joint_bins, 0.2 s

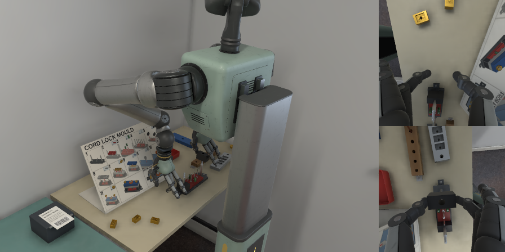R joints 84 29 -130 128 -72 -28 4, 294 -229 142, 0 -24 -97, -99 -10 2, 50, tips 0 -35 145, 23 78 145, 0 33 146, -23 82 144. L joints 75 10 -126 116 -60 -29 18, 277 52 93, 0 0 -100, 99 11 0, 44, tips 0 32 145, 23 -101 130, 0 -30 147, -23 -102 129. Torso joints 924. Base. Camera -629 968 1018, 58 -68 -44, -73 -68 8

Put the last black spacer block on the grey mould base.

124 128 126 123 132 125 121 71 128 128 128 128 128 128 128 128 128 128 128 128 128 128 128 128 128 128 128 89 128 128 128 128 128 128 128 128 128 128 128 128 128 128 128 128
